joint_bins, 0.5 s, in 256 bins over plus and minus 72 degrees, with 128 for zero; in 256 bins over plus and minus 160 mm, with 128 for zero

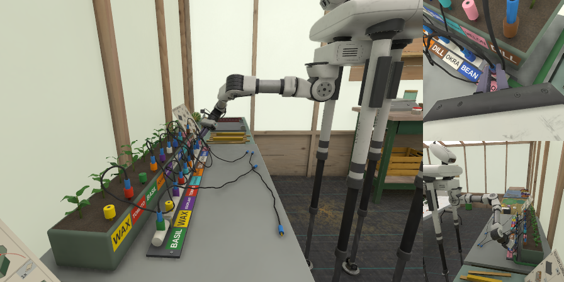R joints -2 96 115 86 -61 -94 -130, 807 -229 82, 52 49 -70, 68 -73 0, 13. Torso joints 683. Base. Camera 630 975 413, 9 -96 -28, -100 -8 -2

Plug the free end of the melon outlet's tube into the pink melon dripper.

128 129 127 129 127 127 128 60 128 128 128 128
